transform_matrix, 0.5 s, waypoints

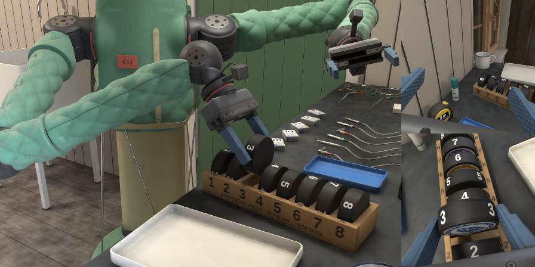R 740 267 99, 48 49 -73, 71 -70 0, 72. L 604 521 232, 98 -18 -11, -20 -95 -25, 110. Camera 1459 122 397, -94 5 -34, 5 100 0
right matrix: 0.515 0.712 0.477 0.740 0.519 -0.702 0.487 0.267 0.682 -0.003 -0.732 0.099; gripper: 0.072
left matrix: 0.058 -0.199 0.978 0.604 -0.270 -0.946 -0.177 0.521 0.961 -0.254 -0.109 0.232; gripper: 0.110

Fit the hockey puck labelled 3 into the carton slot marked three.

right matrix: 0.516 0.712 0.476 0.740 0.514 -0.702 0.493 0.267 0.685 -0.009 -0.728 0.086; gripper: 0.062
left matrix: 0.058 -0.199 0.978 0.604 -0.271 -0.946 -0.176 0.521 0.961 -0.255 -0.108 0.232
